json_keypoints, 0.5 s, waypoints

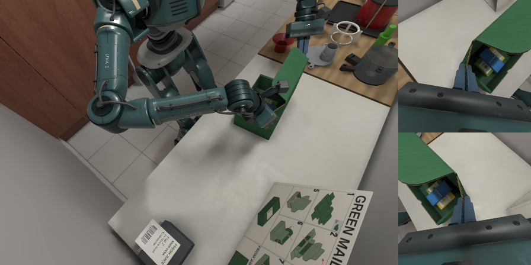R 536 -145 192, 31 54 -78, 89 -46 3, 2. L 510 146 191, 41 -46 -79, -78 -63 -3, 2. Base. Camera 599 -526 710, -35 35 -87, 79 61 -8
{"right": {"points": [498.9, -209.3, 285.7, 526.2, -139.6, 191.2, 546.0, -149.9, 192.0]}, "left": {"points": [461.1, 202.0, 285.5, 501.2, 139.2, 190.8, 518.5, 153.3, 191.4]}, "base": [0.0, 0.0, 0.000]}

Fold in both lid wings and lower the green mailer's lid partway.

{"right": {"points": [465.9, -183.2, 283.1, 516.5, -127.0, 189.4, 529.8, -141.9, 189.8]}, "left": {"points": [433.8, 168.7, 285.0, 494.5, 124.5, 190.9, 504.6, 142.3, 191.3]}, "base": [-0.4, -0.2, 0.000]}
